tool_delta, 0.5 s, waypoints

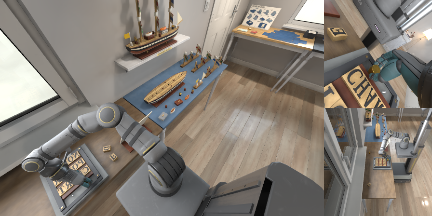R -350 648 111, 0 100 0, 90 0 -43, 24, tips 13 22 105, 20 58 105, 5 58 106. Base. Head -48 50. Camera 696, 0 76 65, 100 0 0

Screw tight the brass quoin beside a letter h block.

R501500500500500614481t502526489i498487496m500486495 B500500500 E500500
